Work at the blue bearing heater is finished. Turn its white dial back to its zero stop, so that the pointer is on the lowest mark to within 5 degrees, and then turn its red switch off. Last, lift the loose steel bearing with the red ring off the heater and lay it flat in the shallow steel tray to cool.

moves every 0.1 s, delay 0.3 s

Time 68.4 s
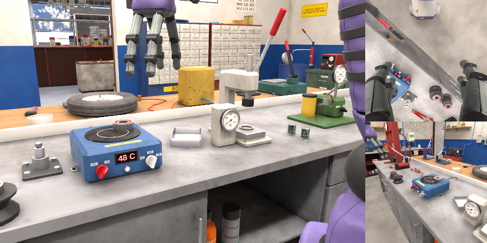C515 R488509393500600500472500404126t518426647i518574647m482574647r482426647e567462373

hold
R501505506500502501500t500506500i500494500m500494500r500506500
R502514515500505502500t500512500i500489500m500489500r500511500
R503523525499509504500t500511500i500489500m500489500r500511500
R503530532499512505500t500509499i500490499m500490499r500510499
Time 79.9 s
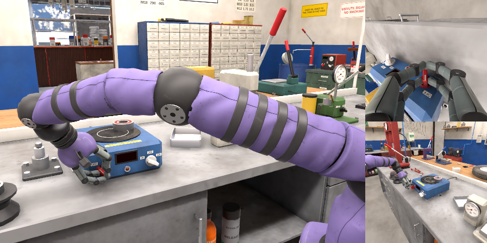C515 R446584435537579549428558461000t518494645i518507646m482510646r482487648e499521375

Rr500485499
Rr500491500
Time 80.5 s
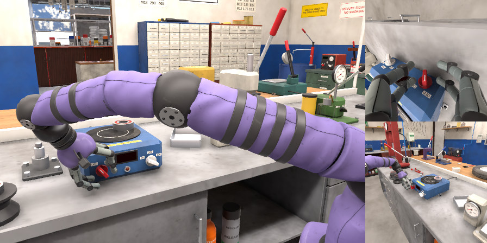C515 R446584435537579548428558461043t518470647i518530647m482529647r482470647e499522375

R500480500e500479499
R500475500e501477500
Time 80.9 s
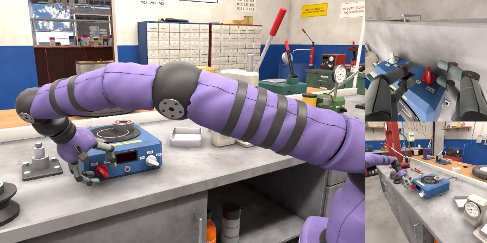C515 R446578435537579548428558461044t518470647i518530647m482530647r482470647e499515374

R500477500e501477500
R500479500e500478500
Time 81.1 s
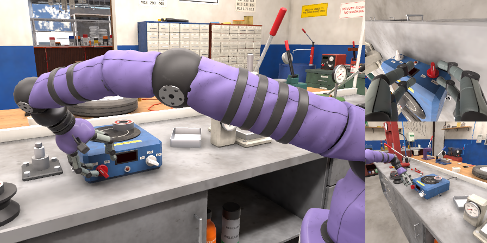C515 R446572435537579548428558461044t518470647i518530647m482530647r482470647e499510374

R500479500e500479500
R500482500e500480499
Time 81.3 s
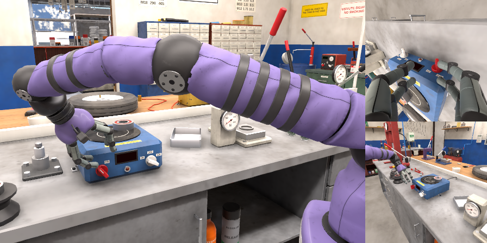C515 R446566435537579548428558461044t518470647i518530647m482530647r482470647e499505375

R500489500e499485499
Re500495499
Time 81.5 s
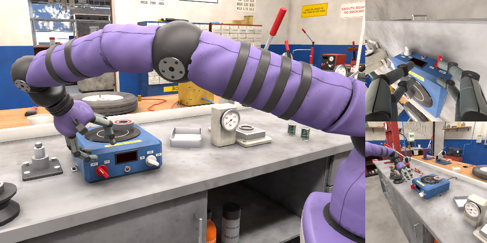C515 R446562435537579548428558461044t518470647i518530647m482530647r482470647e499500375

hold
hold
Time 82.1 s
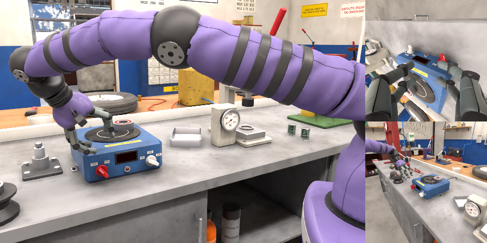C515 R446559435537579548428558461044t518470647i518530647m482530647r482470647e499497374

R505485534494496510500t500486500i500514500m500515500r500485500
R505486540493494511500t500483500i500517500m500517500r500483500
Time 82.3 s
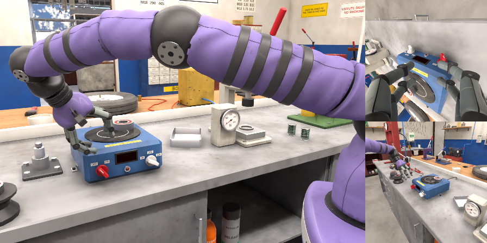C515 R446559437535580548428556459046t518469647i518531647m482530647r482470647e500495375

R506487545492493512500t500485500i500516500m500516500r500484500
R506488547492493512500
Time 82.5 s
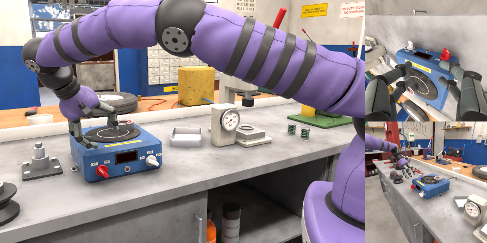C515 R447556444528585545425549455061t518461647i518538647m482538647r482462647e503489379

R506491547492494512500
R505493547493494513500
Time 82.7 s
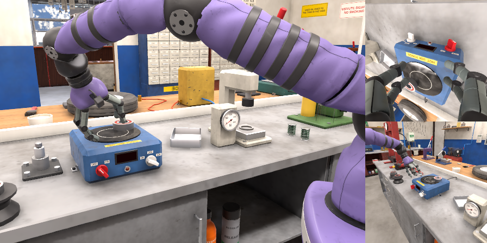C515 R448553454518589541424539448083t518450647i518549647m482549647r482451647e507483386

R506495548493494513500
R506497547493494513500
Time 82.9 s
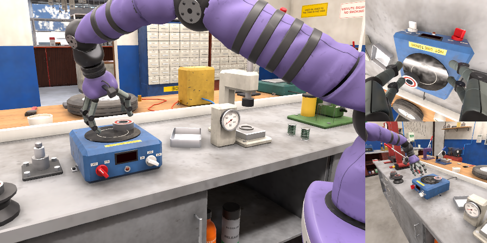C515 R449551465508593536424529442091t518446647i518553647m482553647r482447647e511480394

R505500544493494512500
R505501539494495510500
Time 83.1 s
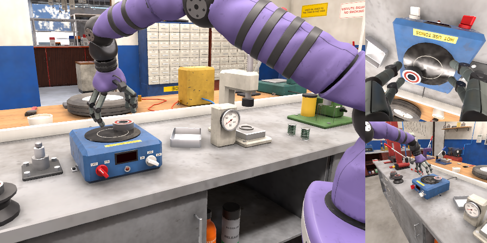C515 R450550475497595531424518438092t518446647i518554647m482554647r482446647e515479403

R504501531496496507500
R503501522498498504500
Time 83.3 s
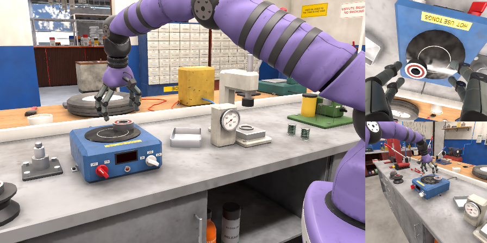C515 R451550485487596525426507433092t518446647i518554647m482554647r482446647e519481412

R501501512
R500500504
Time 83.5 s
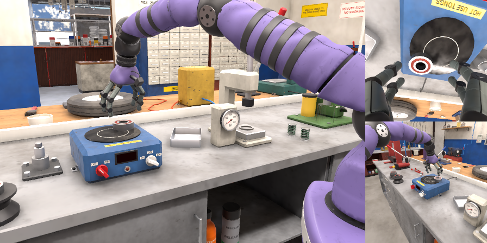C515 R452550492481596521428501431092t518446647i518554647m482554647r482446647e522485419

hold
hold
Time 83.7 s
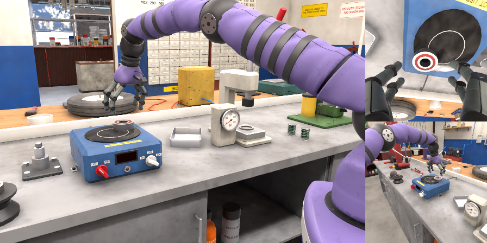C515 R452551495479596521428500431092t518446647i518554647m482554647r482446647e522488422

R499511502
R497523504t500504500i500498500m500498500r500502500
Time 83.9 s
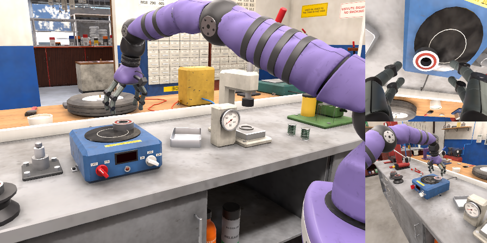C515 R452551495479596521428500431092t518446647i518554647m482554647r482446647e522488422

R496527505i500497500m500496500r500504500
R496524504t500510500i500487500m500487500r500514500
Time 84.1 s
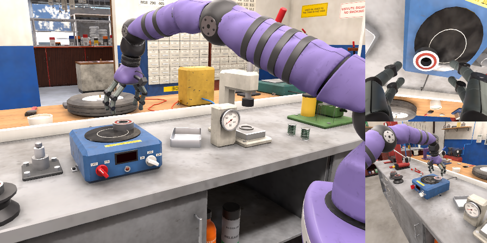C515 R452552496479596521428500431092t518446647i518554647m482554647r482446647e522489422

R497518503t500503500i500497500m500497500r500504500
R498513502i500497500m500497500r500503500
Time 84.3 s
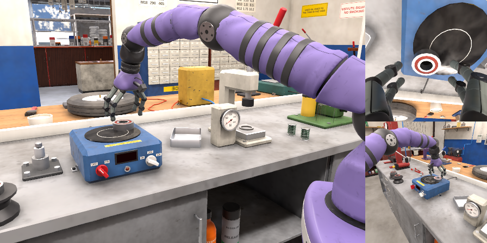C515 R451559497480596521428500431088t518449647i518552647m482552647r482448647e521492424

R499507501t500499500
R500502500t500501500
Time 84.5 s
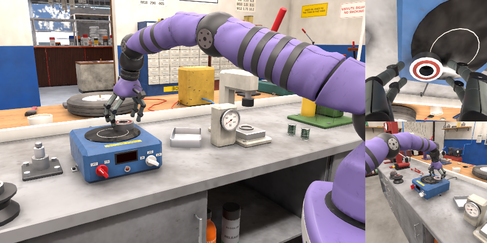C515 R450563498480596521428500431076t518454647i518546647m482546647r482455647e520495425

Rt500506499i500489499m500489499r500511499
Rt500513498i500478497m500478497r500523497
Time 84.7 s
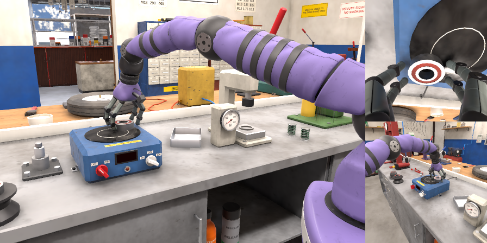C515 R450565498479596521428500431078t518452647i518547647m482547647r482454647e520496425

Rt500522497i500465493m500467493r500534493
Rt500527494i500462488m500463488r500538488
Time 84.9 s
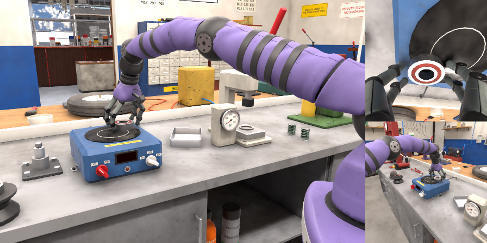C515 R450565498479596521428499431075t518454647i518545647m482544647r482456647e520496425

Ri500463488m500464488r500539487
hold
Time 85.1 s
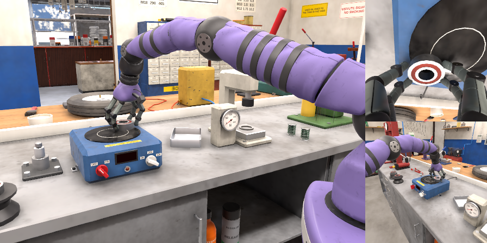C515 R450565498479596521428499431057t518463646i518536646m482535646r482464646e520496425

hold
R504491503
R509483507
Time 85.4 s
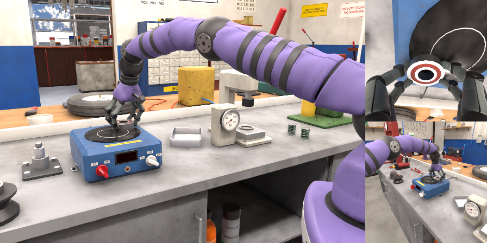C515 R450565498479596521428500431055t519464646i518535646m482534646r482464646e520497425

R521481515
R534486522
R541491528
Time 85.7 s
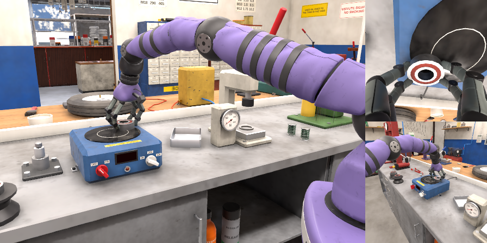C515 R451563499480596521428500431055t519464646i518535646m482534646r482464646e521495426

R541495529e518492512
R541499528
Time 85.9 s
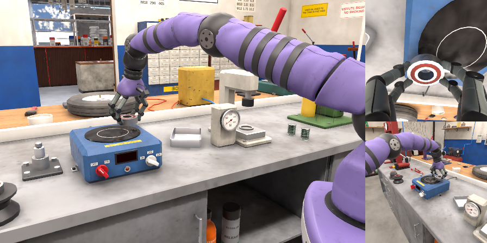C515 R457560503480596521428500431055t519464646i518535646m482534646r482464646e525491428

R542501528500501500500
R542502529500501500500
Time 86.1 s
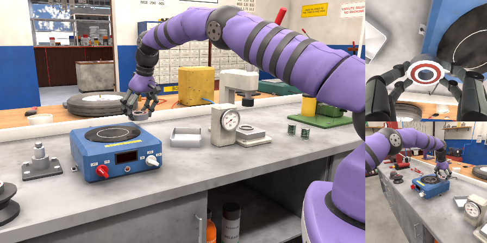C515 R466558509479596521428499431055t519464646i518535646m482534646r482464646e529489430

R541505528
R540511527
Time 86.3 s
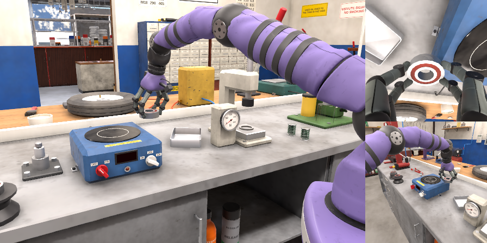C515 R475559515479596521428500431055t519464646i518535646m482534646r482464646e534488434

R538516526
R531523520500501500500
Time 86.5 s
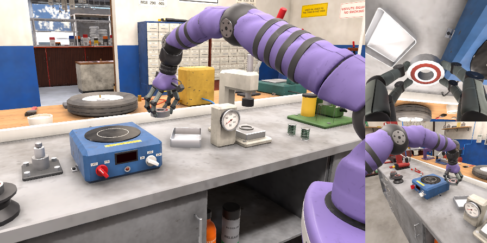C515 R485560522480596521427500431055t519464646i518535646m482534646r482464646e539489438

R522528514
R514528509
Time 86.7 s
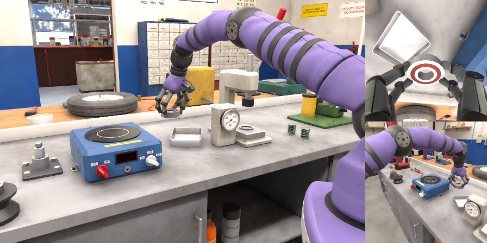C515 R493563528480596521427499431055t519464646i518535646m482534646r482464646e543492442

R508522506
R504511502
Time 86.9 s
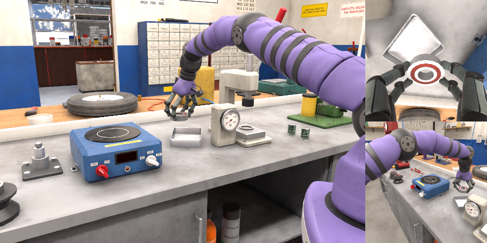C515 R500569532480596521427499432055t519464646i518535646m482534646r482464646e545495444

hold
hold
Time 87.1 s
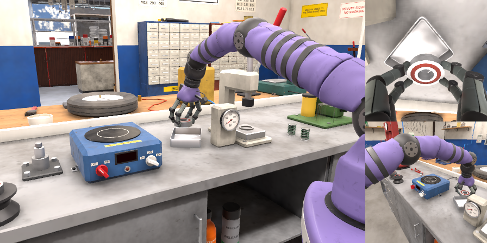C515 R502576534480596521427499432055t519464646i518535646m482534646r482464646e546498446

hold
R501510500
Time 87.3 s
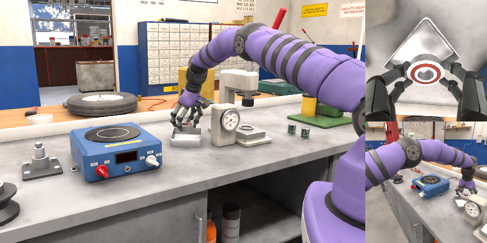C515 R503577534480596521427499432055t519464646i518535646m482534646r482464646e546498446

R503521501
R503524501
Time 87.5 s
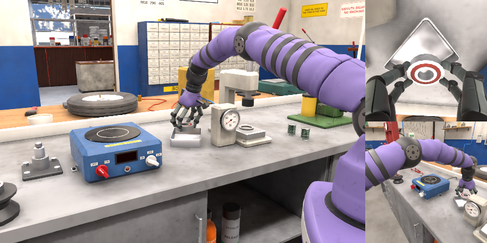C515 R503577534480596521427499432055t519464646i518535646m482534646r482464646e546498446

R501519500
R501514499
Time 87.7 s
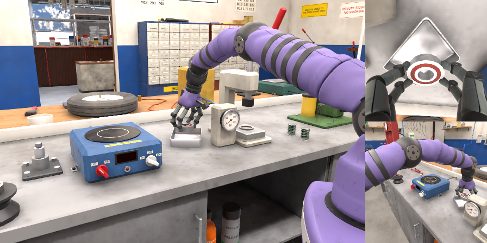C515 R503581534480596521427500432055t519464646i518535646m482534646r482464646e546500447

R501510500
hold
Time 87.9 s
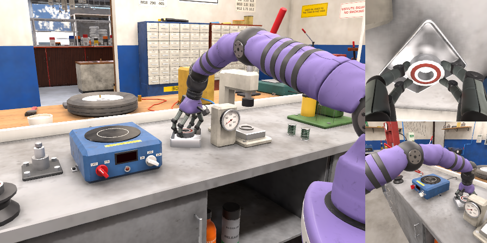C515 R504586535480596521427499432055t519464646i518535646m482534646r482464646e546502448

R500500500
hold
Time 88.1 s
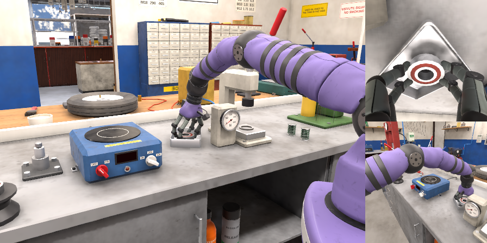C515 R504589535480596521427500432055t519464646i518535646m482534646r482464646e546504448

hold
R500500499t500517497i500472493m500473493r500530492
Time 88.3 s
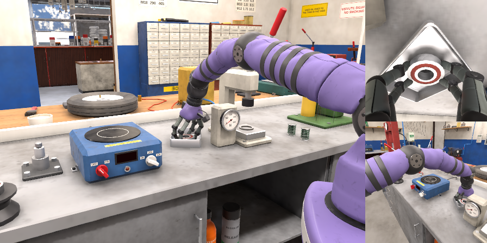C515 R504590535480596521427500432055t519464646i518535646m482534646r482464646e546504448

Rt500506499i500490499m500490499r500511499
Rt500499500i500501500m500501500r500499500
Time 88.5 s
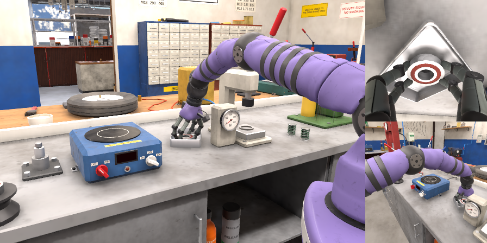C515 R504590535480596521427500432055t519464646i518535646m482534646r482464646e546504448

Rt500499500i500501500m500501500r500499500
Rt500499500i500502500m500501500r500499500
Rt500498500i500502500m500502500r500499500
Ri500502500r500499500
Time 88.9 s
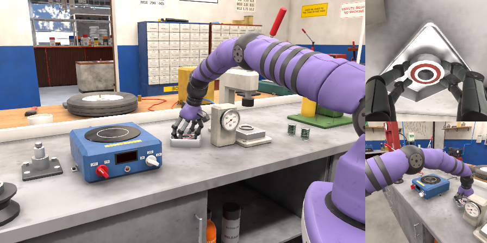C515 R504590534480596521427500432060t519461646i518537646m482536646r482461646e546504448

Ri500502500m500502500r500499500
R500499500i500502500m500501500
R500490500i500502500
R500478500t500498500i500503500m500503500r500498500
R500465497t500493500i500508500m500509500r500492500
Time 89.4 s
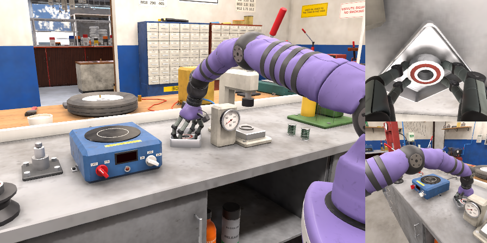C515 R504590534480596521427499432063t519460646i518538646m482538646r482460646e546504448

R500457492t500487500i500513500m500514500r500487500
R499456484t500487500i500513500m500514500r500487500
